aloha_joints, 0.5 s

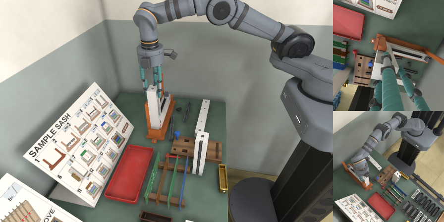R joints 51 -56 58 47 -26 90 -77, 652 -78 1003, -1 1 -100, 82 -57 -1, 47. Torso joints 824. Base. Camera 478 600 1468, 14 -76 -64, -99 -15 -3
[0.893, -0.979, 1.012, 0.819, -0.455, 1.567, -1.346, 0.37, 0.824, 0.000, 0.000, 0.000]

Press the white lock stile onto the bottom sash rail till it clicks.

[0.890, -0.979, 1.007, 0.820, -0.461, 1.565, -1.340, 0.30, 0.825, 0.000, 0.000, 0.000]
